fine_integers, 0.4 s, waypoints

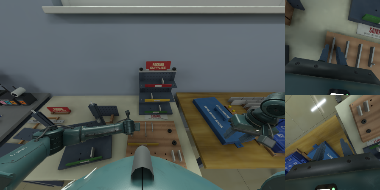R 299 -399 226, 0 -1 -100, 30 95 -1, 48. L 469 71 17, 50 0 -87, 1 -100 0, 23. Base. Head 0 42. Camera 113 0 642, 74 0 -67, 0 -100 0
29888,-39928,22599,-4797,-31020,145,4833,46944,7087,1719,-30351,-91,-8091,2348,0,0,0,-10,7325

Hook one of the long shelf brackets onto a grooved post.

29899,-39937,22608,-4797,-31019,144,4833,46981,7149,1738,-30352,-86,-8105,48,-2,25,2,-16,7326
